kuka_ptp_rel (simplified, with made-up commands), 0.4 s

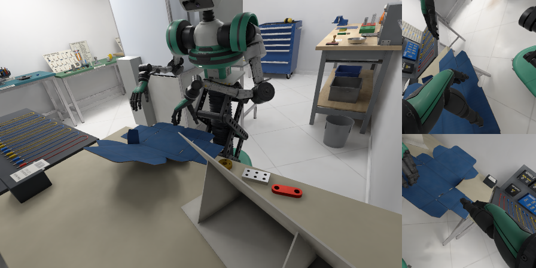R joints -31 33 25 140 48 -64 4, 346 -285 891, 7 16 -98, 98 16 10, 17, tips 69 88 87, 30 116 117, 5 124 124, -19 116 119, -42 99 102. L joints 21 26 -41 120 41 -83 -33, 366 23 846, 15 16 -98, -13 98 14, 96, tips 15 12 123, 21 -106 124, 4 -106 125, -12 -107 122, -28 -104 102. Torso joints 283. Base. Camera 1092 648 1333, -69 -52 -51, -54 83 -11

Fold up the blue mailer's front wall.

R: PTP_REL {A1 -3.66, A2 -0.75, A3 -0.53, A4 0.33, A5 3.14, A6 4.99, A7 -7.33}
L: PTP_REL {A1 4.08, A2 -2.72, A3 1.60, A4 -8.26, A5 5.48, A6 1.22, A7 -4.47}
L: GRIP(95.9)
SET_base({forward 0.3, left 0.0, turn_left 0.01})
